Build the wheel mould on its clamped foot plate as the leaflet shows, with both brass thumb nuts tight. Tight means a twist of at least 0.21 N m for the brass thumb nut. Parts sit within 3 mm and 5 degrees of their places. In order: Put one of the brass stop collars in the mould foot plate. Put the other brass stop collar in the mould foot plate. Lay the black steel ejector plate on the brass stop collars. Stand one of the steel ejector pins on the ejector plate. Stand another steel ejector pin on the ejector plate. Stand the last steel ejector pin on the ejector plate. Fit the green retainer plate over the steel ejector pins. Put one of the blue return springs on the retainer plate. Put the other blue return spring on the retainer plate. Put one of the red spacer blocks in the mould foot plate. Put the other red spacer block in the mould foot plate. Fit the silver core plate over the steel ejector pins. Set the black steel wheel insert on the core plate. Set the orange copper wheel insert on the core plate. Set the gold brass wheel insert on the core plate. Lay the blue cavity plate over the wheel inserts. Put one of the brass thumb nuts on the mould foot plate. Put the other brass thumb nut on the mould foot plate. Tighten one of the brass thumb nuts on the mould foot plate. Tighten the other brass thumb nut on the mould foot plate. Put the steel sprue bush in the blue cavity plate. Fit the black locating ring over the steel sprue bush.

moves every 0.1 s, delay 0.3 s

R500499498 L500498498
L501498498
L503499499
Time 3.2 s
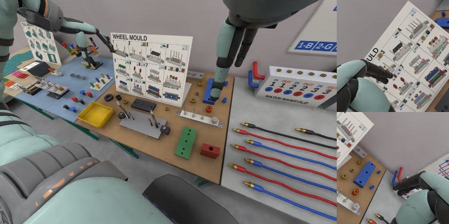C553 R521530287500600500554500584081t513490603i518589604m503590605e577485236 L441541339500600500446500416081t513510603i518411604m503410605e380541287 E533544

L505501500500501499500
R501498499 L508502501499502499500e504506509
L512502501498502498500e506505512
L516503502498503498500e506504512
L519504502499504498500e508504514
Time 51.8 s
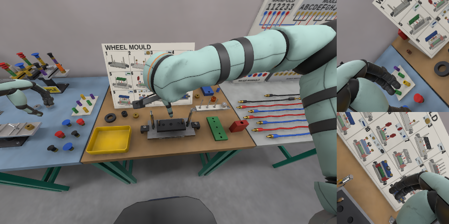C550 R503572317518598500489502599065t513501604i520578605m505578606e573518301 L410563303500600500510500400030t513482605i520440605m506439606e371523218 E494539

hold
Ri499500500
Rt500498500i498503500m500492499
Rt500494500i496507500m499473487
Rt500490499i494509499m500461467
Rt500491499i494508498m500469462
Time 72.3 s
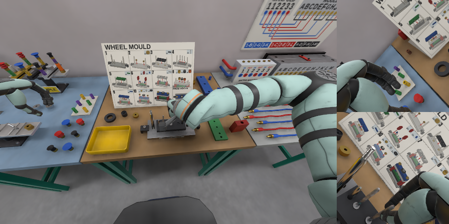C550 R506590317496600509473490596000t513532604i513548605m505537559e588542301 L410562303500600500510500400030t513482605i520440605m506439606e371523218 E494539

R501500499
hold
hold
hold
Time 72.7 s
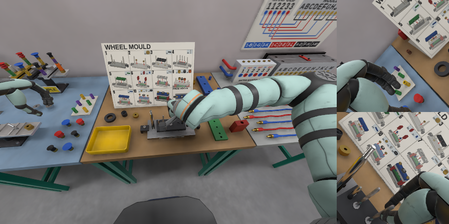C550 R506590317496600509473490596000t513532604i513548605m505537559e588542301 L410562303500600500510500400030t513482605i520440605m506439606e371523218 E494539

Rt500501500i500499500
Rt500499500i500501500
Rt500498500i500502500
Rt500498500i500502500
Rt500497500i499503500
Rt500496500i499503500m500500501
Rm500500502
Ri500502500
Rm500500502
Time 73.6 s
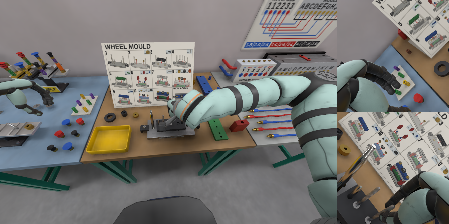C550 R506590317496600509473490596002t512529604i513550606m505537559e588542301 L410562303500600500510500400030t513482605i520440605m506439606e371523218 E494539

R501496499
R501483499
R502469499t500499500
R506463502
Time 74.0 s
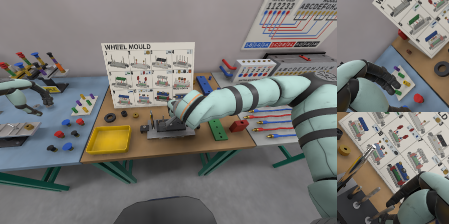C550 R506590317496600509473490596005t512527604i513552605m505537562e588542301 L410562303500600500510500400030t513482605i520440605m506439606e371523218 E494539

R512464505499500500500
R521472510
R529482515499500499500
R536492519498500499500
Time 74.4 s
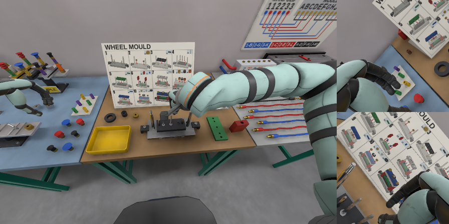C550 R508576319496600509473491596006t512526604i513553606m505537562e592533298 L410562303500600500510500400030t513482605i520440605m506439606e371523218 E494539

R541499522
R544505524499501500500
R545509524498501499500
R544512524
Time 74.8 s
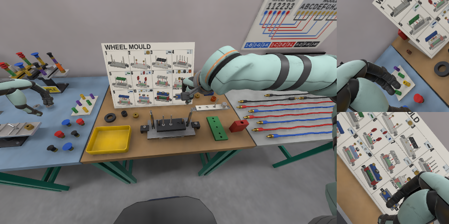C550 R523572327497600506473493596006t512526604i513553606m505537562e605533290 L410562303500600500510500400030t513482605i520440605m506439606e371523218 E494539

R543513524499500499500
R543514523499500499500
R543515523499500499500
R541517522499500499500
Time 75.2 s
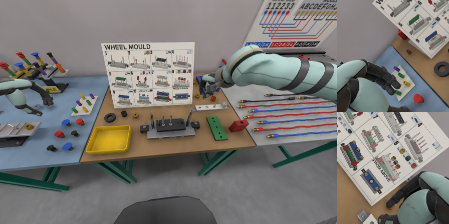C550 R540576337498600504473496596006t512526604i513553606m505537562e614536282 L410562303500600500510500400030t513482605i520440605m506439606e371523218 E494539

R538518521499501499500
R528517515499501499500
R517515508
R507508503
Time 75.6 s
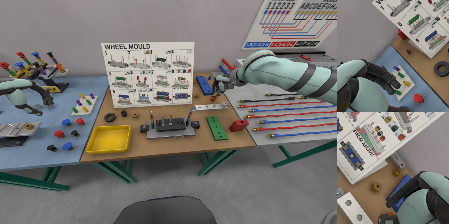C550 R558584347499600501473498596006t512526604i513553606m505537562e621539275 L410562303500600500510500400030t513482605i520440605m506439606e371523218 E494539

R502502500500500500500
hold
hold
hold
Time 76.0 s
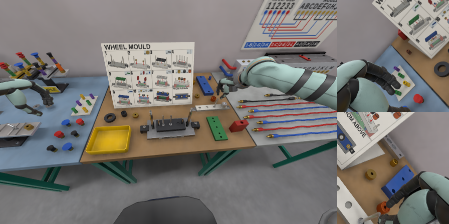C550 R565590351500600500474500596006t512526604i513553606m505537562e622541273 L410562303500600500510500400030t513482605i520440605m506439606e371523218 E494539

hold
R499498498
hold
R499498499
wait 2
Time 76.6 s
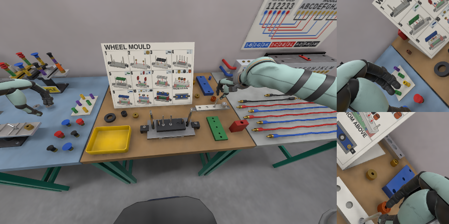C550 R565590350500600500474500596006t512526604i513553606m505537562e622541273 L410562303500600500510500400030t513482605i520440605m506439606e371523218 E494539

R501508499
R501516499500500499500
R501517499
R501514499
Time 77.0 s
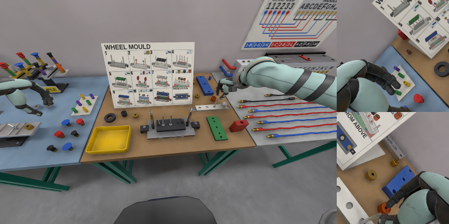C550 R565591351499600500474500596006t512526604i513553606m505537562e622542273 L410562303500600500510500400030t513482605i520440605m506439606e371523218 E494539

R500506499
hold
R500499498
Rt500502500i500497500
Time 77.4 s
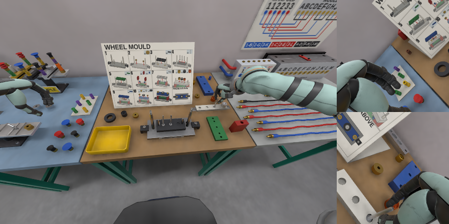C550 R565598351500600500474500596006t512526604i513553606m505537562e622544274 L410562303500600499510499400030t513482605i520440605m506439606e371523218 E494539

Rt500505500i500495500
Ri500495500
Rt500504500
Ri501496499m500500499
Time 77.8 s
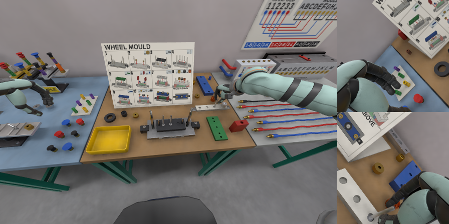C550 R565598350500600500474500596004t512527604i513551606m505537562e622545274 L410562303500600500510500400030t513482605i520440605m506439606e371523218 E494539

Ri500499500m500500501
Rt501502499i501496499m500500499
Ri500497499m500500499
Rt500503499m500500498
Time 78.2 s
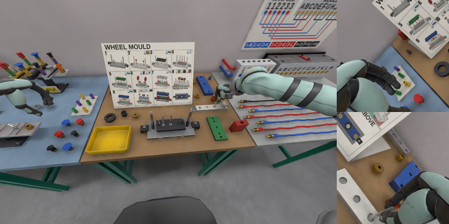C550 R565598350500600500474500596000t512530605i514547605m505537562e622545274 L410562303500600500510500400030t513482605i520440605m506439606e371523218 E494539

Rm500500498
R500496499
R499483498
R497470497
